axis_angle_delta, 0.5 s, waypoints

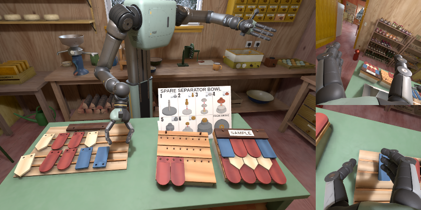R 406 -535 130, 42 -45 -79, -49 -84 22, 60, tips 0 -40 145, 23 38 146, 0 38 146, -23 39 146. L 626 265 542, 84 -54 -7, -50 -81 30, 126, tips 0 76 145, 23 -74 147, 0 -74 147, -23 -74 147. Base. Camera 902 -771 654, -60 59 -54, 70 72 0

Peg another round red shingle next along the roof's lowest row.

right position: -17.4 -7.9 -2.1; rotation: 0.32 0.13 0.94 4.1; gripper: 6.1; thumb: 0.0 -0.1 0.0; middle: 0.0 0.0 0.0; ring: 0.0 0.0 0.0
left position: 0.0 0.0 0.0; index: 0.0 0.0 0.0; middle: 0.0 0.0 0.0; ring: 0.0 0.0 0.0
base: 0.0 0.0 0.0
